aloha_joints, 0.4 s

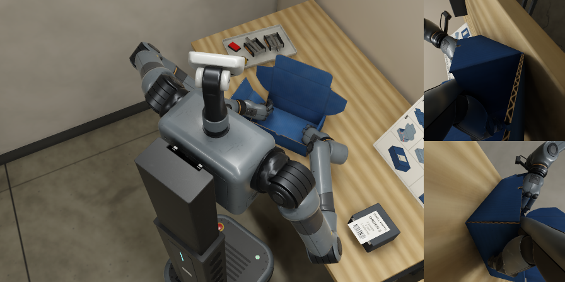R joints -2 32 -31 113 47 -42 -83, 507 -99 831, 68 7 -73, -10 100 0, 8, tips 15 44 123, 25 67 123, 6 69 123, -14 68 120. L joints 37 66 -91 102 -73 -31 66, 502 140 849, 89 11 -45, -10 99 3, 0, tips 15 -36 123, 24 -52 125, 6 -49 124, -13 -47 121. Torso joints 726. Base. Camera -396 -409 2219, 39 38 -84, 64 -76 -5
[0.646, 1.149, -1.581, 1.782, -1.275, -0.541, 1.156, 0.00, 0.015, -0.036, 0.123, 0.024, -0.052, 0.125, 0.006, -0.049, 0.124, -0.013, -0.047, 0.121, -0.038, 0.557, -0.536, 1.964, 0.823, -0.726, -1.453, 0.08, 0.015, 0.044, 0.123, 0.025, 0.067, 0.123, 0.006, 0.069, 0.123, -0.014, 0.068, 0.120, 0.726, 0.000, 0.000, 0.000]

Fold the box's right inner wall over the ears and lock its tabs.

[0.663, 1.194, -1.575, 1.841, -1.186, -0.492, 1.126, 0.02, 0.016, -0.033, 0.124, 0.024, -0.054, 0.125, 0.006, -0.051, 0.124, -0.013, -0.050, 0.121, -0.020, 0.580, -0.572, 1.928, 0.908, -0.646, -1.578, 0.00, 0.018, 0.057, 0.117, 0.025, 0.067, 0.123, 0.006, 0.069, 0.123, -0.015, 0.067, 0.120, 0.725, 0.000, 0.000, -0.001]
